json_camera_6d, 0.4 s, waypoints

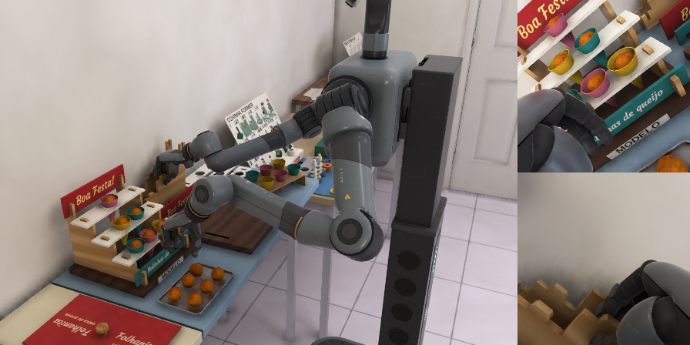R -313 25 1671, -30 80 52, -86 -46 21, 3, tips 17 39 122, 25 59 124, 6 59 123, -14 58 121. L -194 197 1311, 1 91 42, 91 16 -38, 46, tips 16 -15 124, 26 -78 125, 6 -78 124, -13 -40 67. Base. Camera 837, -1 -91 -42
{"right": {"position": [-0.313, 0.025, 1.671], "rotation": [-0.404, 0.382, -0.831, -0.863, -0.460, 0.208], "gripper": 0.003, "thumb": [0.017, 0.039, 0.122], "index": [0.025, 0.059, 0.124], "middle": [0.006, 0.059, 0.123], "ring": [-0.014, 0.058, 0.121]}, "left": {"position": [-0.194, 0.197, 1.311], "rotation": [0.415, -0.384, 0.825, 0.910, 0.162, -0.382], "gripper": 0.046, "thumb": [0.016, -0.015, 0.124], "index": [0.026, -0.078, 0.125], "middle": [0.006, -0.078, 0.124], "ring": [-0.013, -0.040, 0.067]}, "base": [0.000, 0.000, 0.000]}

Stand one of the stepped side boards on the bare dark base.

{"right": {"position": [-0.310, 0.014, 1.664], "rotation": [-0.405, 0.382, -0.831, -0.862, -0.462, 0.208], "gripper": 0.000, "thumb": [0.022, 0.070, 0.105], "index": [0.023, 0.039, 0.115], "middle": [0.006, 0.050, 0.119], "ring": [-0.013, 0.052, 0.119]}, "left": {"position": [-0.194, 0.197, 1.311], "rotation": [0.415, -0.384, 0.825, 0.910, 0.162, -0.382], "gripper": 0.046, "thumb": [0.016, -0.015, 0.124], "index": [0.026, -0.078, 0.125], "middle": [0.006, -0.078, 0.124], "ring": [-0.013, -0.040, 0.067]}, "base": [0.000, 0.000, 0.000]}
